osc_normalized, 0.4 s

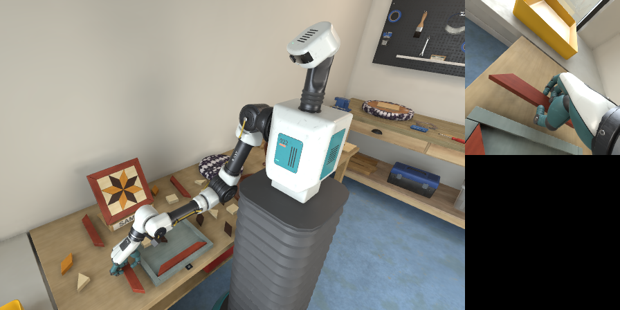R 490 -330 36, 0 0 -100, 100 -6 0, 14, tips 17 27 106, 17 67 107, 6 44 67, -10 40 60, -21 39 54. Base. Camera 678 330 884, -64 -60 -48, -71 71 7

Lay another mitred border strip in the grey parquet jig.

[-0.179, -0.129, 0.091, -0.005, -0.003, 0.390, 1.00, 0.000, 0.000, 0.000, 0.002, -0.010, 0.003, 0.000, 0.000, -0.011, 0.001, 0.006, -0.015, -0.001, 0.008, -0.013, 0.000, 0.000, 0.000]
